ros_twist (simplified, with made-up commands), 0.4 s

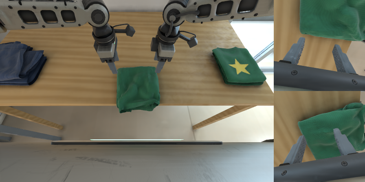R 438 -87 121, -1 9 -100, -100 1 1, 59. L 434 91 121, -1 -9 -100, -100 0 1, 60. Base. Head 0 62. Camera 104 0 502, 47 0 -88, 0 -100 0

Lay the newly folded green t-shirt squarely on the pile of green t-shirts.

right_twist: {linear: {x: 0.153, y: 0.002, z: -0.030}, angular: {x: 0.00, y: 0.14, z: 0.00}}
right_gripper: {position: 0.062}
left_twist: {linear: {x: 0.154, y: 0.002, z: -0.031}, angular: {x: 0.01, y: 0.13, z: -0.01}}
left_gripper: {position: 0.060}
cmd_vel: {linear: {x: 0.000, y: 0.000}, angular: {z: 0.000}}
head: {pan: 0.00, tilt: 0.00}
